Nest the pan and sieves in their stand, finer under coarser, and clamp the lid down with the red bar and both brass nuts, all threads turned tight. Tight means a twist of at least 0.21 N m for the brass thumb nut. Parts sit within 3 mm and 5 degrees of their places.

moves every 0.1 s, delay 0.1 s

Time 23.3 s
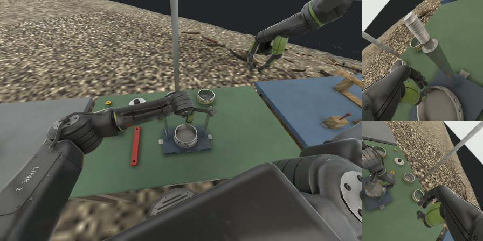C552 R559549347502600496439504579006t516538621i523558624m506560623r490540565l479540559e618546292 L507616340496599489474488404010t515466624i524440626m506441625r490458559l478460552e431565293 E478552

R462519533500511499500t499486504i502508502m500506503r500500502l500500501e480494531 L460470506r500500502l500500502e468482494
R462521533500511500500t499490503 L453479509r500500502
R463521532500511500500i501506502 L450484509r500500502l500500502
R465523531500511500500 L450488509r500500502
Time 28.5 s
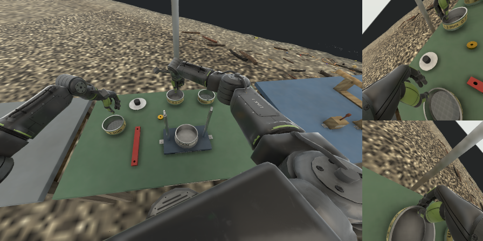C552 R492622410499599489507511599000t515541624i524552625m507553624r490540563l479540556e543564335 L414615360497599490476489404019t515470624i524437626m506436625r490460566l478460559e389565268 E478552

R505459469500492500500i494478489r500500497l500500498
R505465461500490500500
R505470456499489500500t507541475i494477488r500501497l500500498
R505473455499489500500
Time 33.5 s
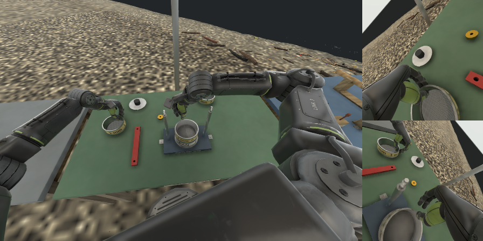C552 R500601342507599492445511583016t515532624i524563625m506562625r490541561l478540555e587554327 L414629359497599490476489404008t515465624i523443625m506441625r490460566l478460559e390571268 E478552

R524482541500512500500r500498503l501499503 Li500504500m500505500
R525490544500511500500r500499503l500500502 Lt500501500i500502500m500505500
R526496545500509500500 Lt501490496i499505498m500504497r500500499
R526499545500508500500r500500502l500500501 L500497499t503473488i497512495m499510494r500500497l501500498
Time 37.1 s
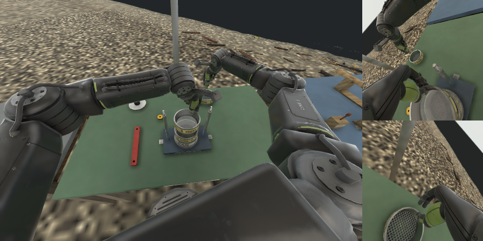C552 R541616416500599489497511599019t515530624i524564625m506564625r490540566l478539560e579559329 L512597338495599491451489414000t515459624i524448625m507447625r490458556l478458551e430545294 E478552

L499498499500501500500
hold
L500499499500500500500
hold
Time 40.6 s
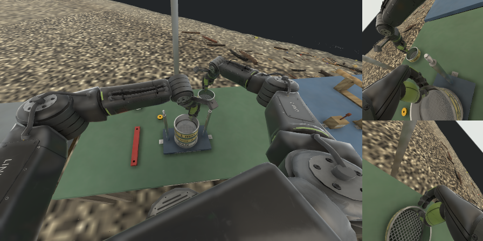C552 R540626416500599489497511599009t516537622i523561624m506561624r490540565l479539559e577563329 L512605338494599490450488414003t516463624i525445625m507445625r490457556l478458551e430550294 E478552

Rt499491502i501499501m500498501 L495461496501502499500t499511500i499488500m499489500r500502506l501502505e494480498
Ri501495500m500495500 L488454494502505499500t499517500i499483500m499483500r500501504l501501504e488475496
Ri500495500m500494500 L478453491502505499500m500483500
Ri500495500 L470457489502505499500t500511500r500500502l500500502
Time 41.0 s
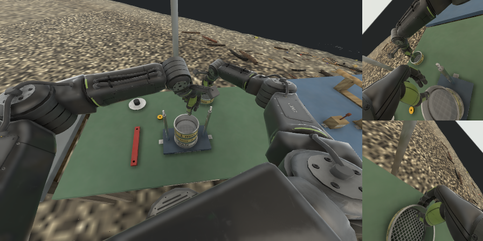C552 R540628416500599489497511599011t515532624i524558625m506557625r490540566l479539559e576564329 L509590337495600492447490416025t515473624i524433625m506433625r490459561l478460555e426542293 E478552

Ri500494500m500501500 L463461487502504499500r500500502
R500497498t502515496i499494497m500494496r500500499l500500499 L461465486501504499500r500500502l500500502
R500487498t504530488i496487493m499487492r500500497l500500497 L459468485501504499500r500500502
R499475497t506541478i495482489m499480488l501500497e504488501 L459469485501503499500r500500502l501500502
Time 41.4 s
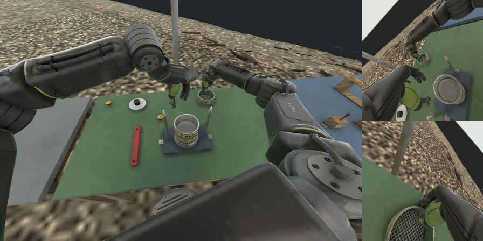C552 R540628416500599489497511599005t515533624i524551626m506554625r490540566l479539559e577564329 L495574333496600495442494419046t515484624i524423625m507423625r490459563l478461557e412536287 E478552

R494464490500498500500t505536480m499484490r500500497e510483499 L457471484500503500500r500500502e467491477
R489457480500497500500i496482490m500484490r500500497l501501498e515482496 L456472484500503500500r500500502e469492475
R484456472500496500500i496481490m499483490l501500498e517483494 L455473484501503500500l500500501e468497473
R482460467500495500500r500500497l500500498 L455474484501503499500e471499473
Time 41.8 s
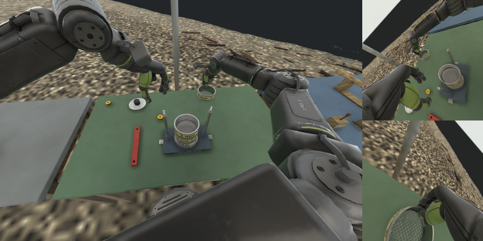C552 R538615412500599490495510599000t515539622i523551624m506550623r490540562l479540556e582558328 L477561327497600496438495422046t515484624i524423625m507423625r490459565l479461559e397533276 E478552

R480464466499494500500i495483491m498483489r500500497l500500498 L454476484501503499500
R479465464499494500500 L453477484501503499500
R478466463499494500500r500501497l500501498 L452482483500503500500
R478467462499494500500 L451488483500503500500
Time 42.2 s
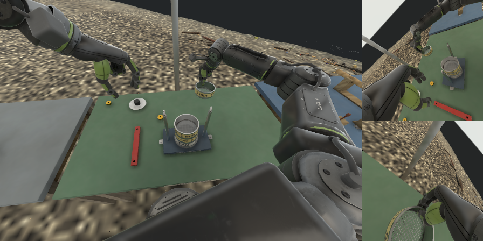C552 R530599398501599490487510599000t516538622i523550624m506550624r490540559l479540553e588552326 L457551321498600499435498424046t515484624i524423625m507423625r490459566l478461559e385533264 E478552

R478469462499494500500 L452501483501503499500
R478469461499493500500m498482488r500501499l500501499 L456514485501503499500
R477471460499493500500 L471522490e485517474
R477473459500492500500 L487521495500501500500e492512485
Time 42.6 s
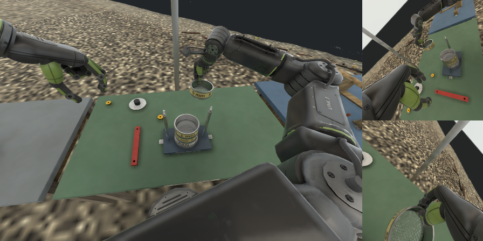C552 R521586382502599490478510597000t515538622i523551624m506550624r490541557l478541552e590549325 L437551315500600500431500427046t515484624i524423625m507423625r490459566l478461559e375540250 E478552

R477476458500491500500r499501499e496488502 L497513498e497506494
R477479457499490500500e494488503
R476484455499489500500e492491504
R476490454499488500500e493494504 L500499499
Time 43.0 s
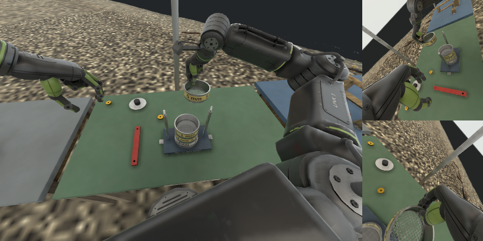C552 R511576364504600491465510593000t515538622i523551624m506550624r490542556l478542551e589544325 L434557314500600500431500428046t515484624i524423625m507423625r490459566l478461559e373542246 E478552

R477498454499486500500
R478505455499484500500
R483516464499483500500
R488524475499484500500
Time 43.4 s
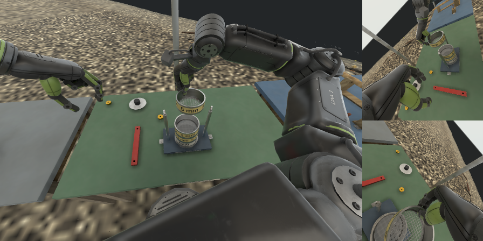C552 R501575345506599492447510584000t515538622i523551624m506550624r490542556l478542551e586542327 L434557314500600500431500428046t515484624i524423625m507423625r490459566l478461559e373542246 E478552

R494526487499489500500t504535481r500501500
R499522495499495501500
R501512499
R500503499500500500500
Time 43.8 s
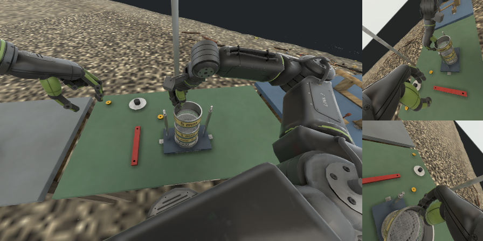C552 R497586339507599492434511574000t515538623i523551624m506550624r490543556l478542551e586547327 L434557314500600500431500428046t515484624i524423625m507423625r490459566l478461559e373542246 E478552

hold
hold
hold
hold
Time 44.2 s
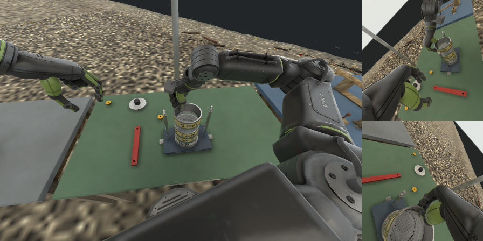C552 R497587339507599492434511574000t515538623i523551624m506550624r490543556l478542551e586548327 L434557314500600500431500428046t515484624i524423625m507423625r490459566l478461559e373542246 E478552

hold
hold
Rt503534480i496483491m499482487
R501499500 L501499499
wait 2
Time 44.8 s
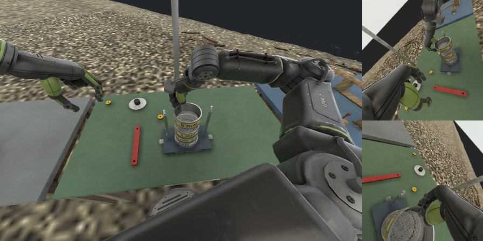C552 R497587339507599492434510574000t515538622i523551624m505550624r490543556l478542551e586548327 L434557314500600500431500428046t515484624i524423625m507423625r490459566l478461559e373542246 E478552

hold
R501504500502500500500t503534481i496484492
R500508500504500501500
R500510499503500501500
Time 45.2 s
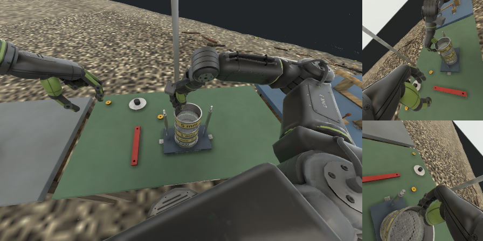C552 R497588339507600494434509575000t515539622i523551624m505550624r490543556l478542551e587548327 L434557314500600500431500428046t515484624i524423625m507423625r490459566l478461559e373542246 E478552

R500509499502500501500
R500508499
R500507499
R500506499
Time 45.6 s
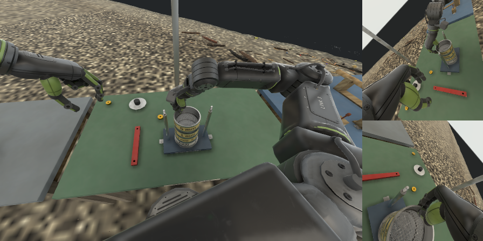C552 R497593339505600497434506575000t515539622i522551624m505550624r490543556l478542551e587551327 L434557314500600500431500428046t515484624i524423625m507423625r490459566l478461559e373542246 E478552

R501505499
R501503498
hold
hold
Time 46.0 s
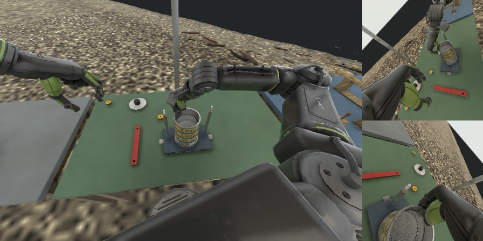C552 R497595339505600497434506575000t515539622i522551624m505550623r490543556l478542551e588552326 L434557314500600500431500428046t515484624i524423625m507423625r490459566l478461559e373542246 E478552

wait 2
Rt500518492i499491496m500490494
R500499500t500501500i500499500m500499500
Rt500498500i500502500m500502500
R500497499t499497500i500504500m498504500
